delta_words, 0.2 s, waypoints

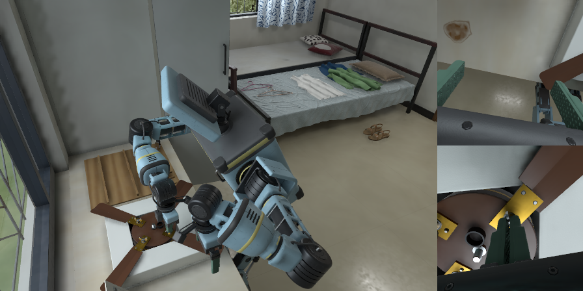R -193 983 820, -1 100 0, 51 1 -86, 3. L -31 784 566, 0 100 1, -40 0 92, 110. Base. Camera 1089, 0 58 82, 100 0 0

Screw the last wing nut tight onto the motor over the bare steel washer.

R left 1 away 1 cw 1 open 23 L right 0
